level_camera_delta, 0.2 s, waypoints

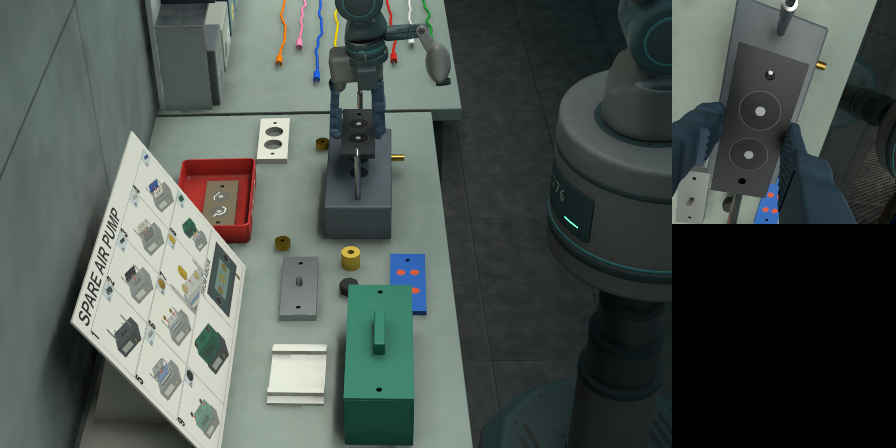R 40 998 1581, 9 100 0, 99 -9 -4, 55. Camera 1146, -1 60 80, 100 2 0

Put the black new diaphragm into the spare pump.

R501503500501500501490
